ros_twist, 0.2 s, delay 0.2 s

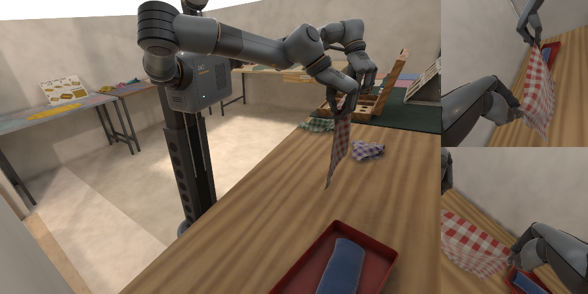R 630 -59 1133, -1 8 -100, 100 8 0, 0, tips 17 41 123, 24 51 125, 6 48 125, -13 48 121. L 626 178 1130, -1 -1 -100, -72 70 0, 0, tips 15 -40 123, 24 -51 125, 6 -52 125, -13 -48 121. Base. Camera 749 -716 1379, -58 66 -47, 78 61 -11

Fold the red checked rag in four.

right_twist: {linear: {x: 0.000, y: 0.000, z: 0.000}, angular: {x: 0.00, y: 0.00, z: 0.00}}
right_gripper: {position: 0.000}
right_thumb: {thumb_x: 0.000, thumb_y: 0.000, thumb_z: 0.000}
right_index: {index_x: 0.000, index_y: 0.000, index_z: 0.000}
right_middle: {middle_x: 0.000, middle_y: 0.000, middle_z: 0.000}
right_ring: {ring_x: 0.000, ring_y: 0.000, ring_z: 0.000}
left_twist: {linear: {x: 0.000, y: 0.000, z: 0.000}, angular: {x: 0.00, y: 0.00, z: 0.00}}
left_gripper: {position: 0.000}
left_thumb: {thumb_x: 0.000, thumb_y: 0.000, thumb_z: 0.000}
left_index: {index_x: 0.000, index_y: 0.000, index_z: 0.000}
left_middle: {middle_x: 0.000, middle_y: 0.000, middle_z: 0.000}
left_ring: {ring_x: 0.000, ring_y: 0.000, ring_z: 0.000}
cmd_vel: {linear: {x: 0.000, y: 0.000}, angular: {z: 0.00}}
